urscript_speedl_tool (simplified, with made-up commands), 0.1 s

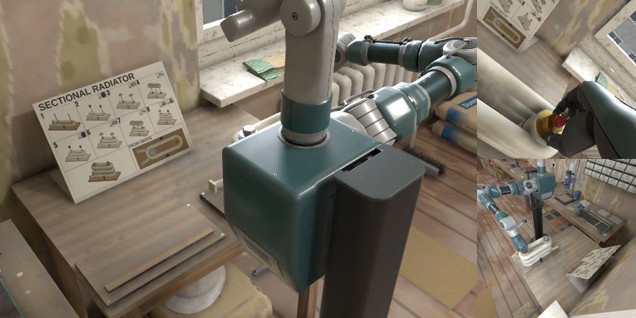R 171 737 1277, 0 100 0, -69 0 72, 14, tips 14 26 124, 15 66 125, 6 44 69, -10 40 61, -21 39 55. Base. Camera 941, -1 59 81, 100 1 0

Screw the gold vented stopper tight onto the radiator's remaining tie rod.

speedl(in_tool([0.000, 0.000, 0.000, 0.01, 0.01, 0.95]), a=5)
rq_move(255)
set_thumb([0.000, 0.000, 0.000])
set_index([0.000, 0.000, 0.000])
set_middle([0.000, 0.000, -0.010])
set_ring([0.000, 0.000, 0.000])
set_little([-0.008, 0.005, -0.010])
set_base([0.000, 0.000, 0.00])
